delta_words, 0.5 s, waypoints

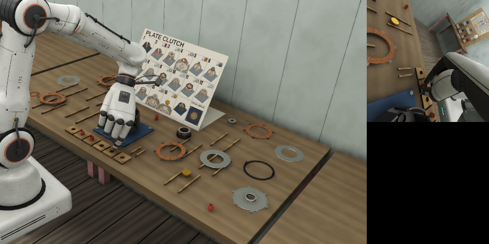R -170 762 1118, -27 96 -4, 11 -1 -99, 0, tips 21 50 176, 23 80 177, 9 63 94, -14 58 83, -31 58 75. Base. Camera 802, 4 51 86, 100 -7 0

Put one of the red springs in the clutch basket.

R left 10 up 52 away 21 tipaway 1 cw 13 tipleft 2t501509498i501492497m500501495r499502496l500501497 B500500500
